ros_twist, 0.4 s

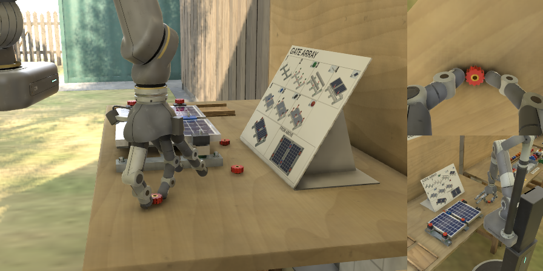R 448 -226 23, 0 0 -100, 51 86 0, 29, tips 0 -27 175, 30 123 158, 0 25 177, -30 124 158. Base. Camera 555 -1069 348, -2 97 -25, 100 1 -1

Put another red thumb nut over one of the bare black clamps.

twist: {linear: {x: 0.000, y: 0.000, z: 0.000}, angular: {x: 0.00, y: 0.00, z: 0.00}}
gripper: {position: 0.020}
thumb: {thumb_x: 0.000, thumb_y: 0.006, thumb_z: 0.003}
index: {index_x: 0.000, index_y: 0.011, index_z: -0.007}
middle: {middle_x: 0.000, middle_y: -0.005, middle_z: 0.004}
ring: {ring_x: 0.000, ring_y: 0.009, ring_z: -0.009}
cmd_vel: {linear: {x: 0.000, y: 0.000}, angular: {z: 0.000}}
